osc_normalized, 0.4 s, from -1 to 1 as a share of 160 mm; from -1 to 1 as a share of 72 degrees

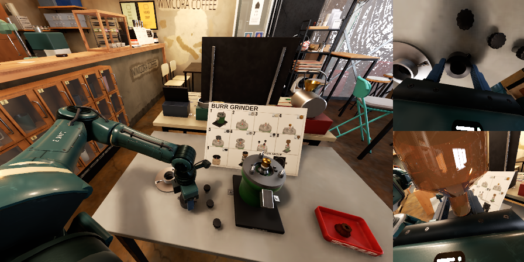R 478 -301 313, 17 98 1, 98 -17 0, 42. L 341 209 24, 1 -1 -100, -64 -77 0, 59. Base. Head 29 35. Camera 107 42 525, 72 39 -57, 48 -88 0

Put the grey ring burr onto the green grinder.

[0.000, 0.000, 0.000, 0.000, 0.000, 0.000, 0.42, 0.000, 0.000, 0.012, 0.000, 0.000, 0.000, 0.13, 0.000, 0.000, 0.000, 0.000, 0.000]
